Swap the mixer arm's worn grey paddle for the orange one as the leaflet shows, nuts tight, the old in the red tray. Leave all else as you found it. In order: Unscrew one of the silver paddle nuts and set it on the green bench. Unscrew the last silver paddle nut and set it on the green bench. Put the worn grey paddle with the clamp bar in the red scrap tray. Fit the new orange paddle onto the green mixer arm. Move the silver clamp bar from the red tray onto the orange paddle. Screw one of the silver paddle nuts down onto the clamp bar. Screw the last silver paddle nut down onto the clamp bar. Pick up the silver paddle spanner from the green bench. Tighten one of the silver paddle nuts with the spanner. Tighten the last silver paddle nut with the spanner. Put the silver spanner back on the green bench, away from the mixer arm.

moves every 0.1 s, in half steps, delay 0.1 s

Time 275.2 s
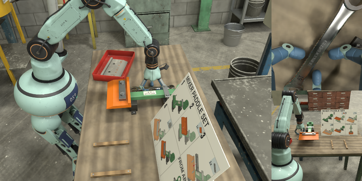C538 R514695498500600500499500400044t500469632i526515632m474515632e456568500

Rt500505498
hold
Rt500506502i497498503m503498503
R498500501t500509502i495497503m506496503
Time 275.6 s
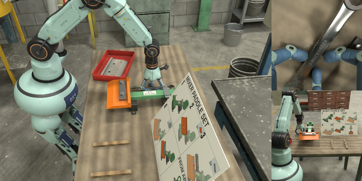C538 R514695498500600500499500400029t500476631i519511630m481511630e456568500

R498502501t500497502i498499503m503498503
Ri496498501m503498501
Rt500504497i494496496m505496496
Rt500515493i486491489m514491489
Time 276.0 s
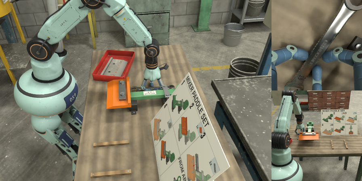C538 R514695498500600500499500400025t500474633i515509633m484509632e456568500

Rt500521488i480488481m520488481
Rt500520488i483488484m518488484
Rt500520489i486487487m514487487
Rt500518490m513488488
